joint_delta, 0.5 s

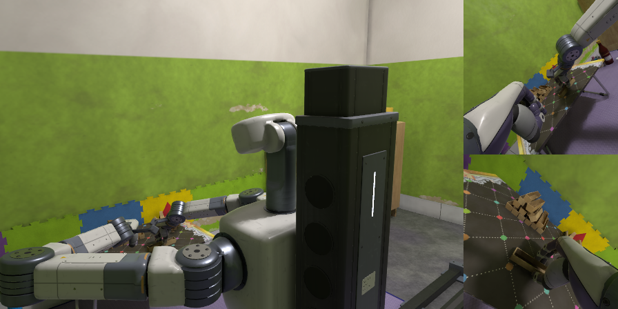R joints 83 5 -99 41 -125 43 -126, 806 -41 319, 17 1 -99, 98 4 17, 18, tips 15 29 125, 23 62 126, 7 62 126, -10 40 62, -21 39 56. L joints 94 55 -102 111 36 -29 61, 629 143 442, 41 -23 -88, -77 43 -47, 0, tips 21 -44 80, 17 -48 124, 6 -43 75, -10 -40 66, -22 -39 60. Torso joints 104. Base. Camera -452 537 966, 77 -61 -19, -62 -78 -3

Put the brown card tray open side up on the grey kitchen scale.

R525517506532512525496485t500505499i499497499m500498499r500501499l500501499 Lt500500500i500500500m500500500r500501501l500500500 B500500500
